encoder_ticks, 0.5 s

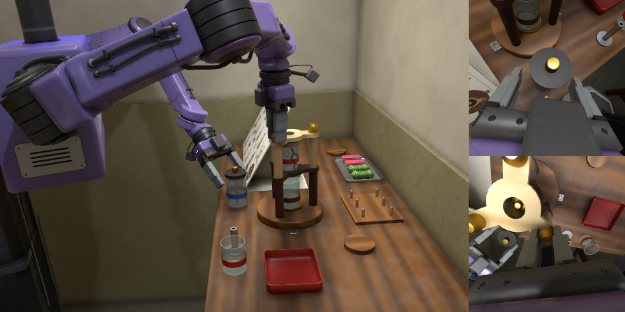R joints 113 23 67 90 84 92 29, 517 -62 239, 0 0 -100, 8 -100 0, 23. L joints 110 47 34 123 11 10 -112, 439 89 84, 32 -63 -71, -89 -45 0, 80. Torso joints 757. Camera 173 -906 541, 25 90 -36, 95 -29 -7
3336,2309,2808,3073,3007,3096,2373,23,3295,2587,2433,3449,2177,2163,778,80,757

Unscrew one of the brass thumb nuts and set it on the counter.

3336,2308,2808,3072,3007,3095,2373,12,3588,2698,2263,3527,2296,2344,839,80,756
